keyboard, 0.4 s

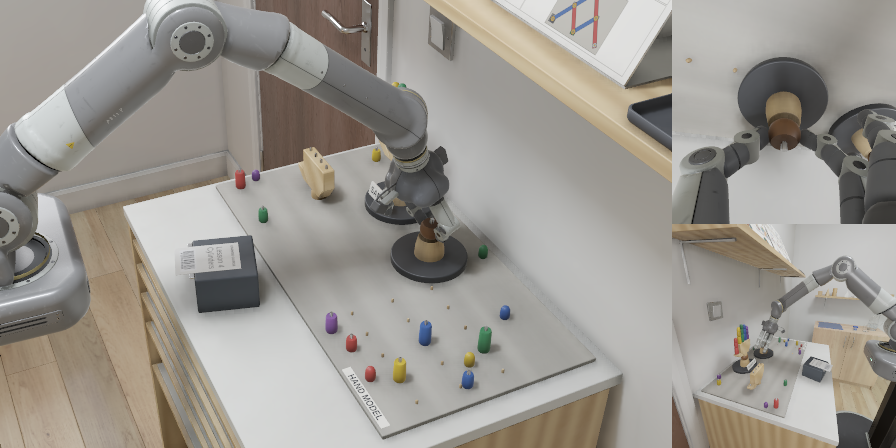R 173 1033 1419, 25 94 24, -59 -5 81, 33, tips 0 -29 175, 30 96 176, 0 27 177, -30 94 176. Base. Camera 1127, 0 59 81, 100 0 0

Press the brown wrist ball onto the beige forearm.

> f7 x15
